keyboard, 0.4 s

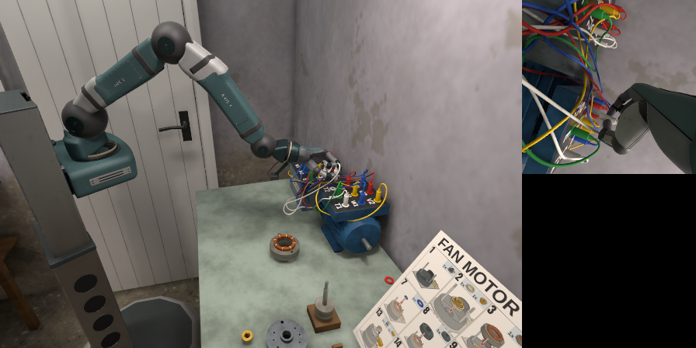R 213 447 779, 69 39 -61, 68 -8 73, 0, tips 18 36 106, 19 57 107, 7 45 62. Base. Camera 657, -2 49 87, 100 3 0

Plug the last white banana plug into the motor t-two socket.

> a1 f4 w1 j1 thumb 0 -4 2 index 0 4 2
